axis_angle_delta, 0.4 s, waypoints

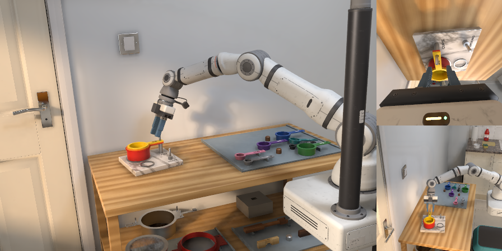R 653 477 114, -6 42 -91, -99 -14 0, 36. Base. Camera -833 854 571, 91 -32 -27, -34 -94 -6

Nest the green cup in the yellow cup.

position: -5.7 -14.1 4.0; rotation: -0.30 -0.02 -0.95 1.6
base: 0.0 0.0 0.0
